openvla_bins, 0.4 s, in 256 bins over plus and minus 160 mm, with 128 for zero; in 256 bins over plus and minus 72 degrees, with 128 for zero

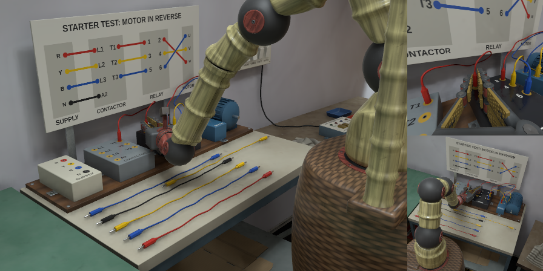R -178 -35 1401, -41 -27 87, 91 -14 39, 11. Base. Camera 561, -1 -93 -35

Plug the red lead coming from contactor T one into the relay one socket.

130 135 129 127 128 127 0 128 128 128
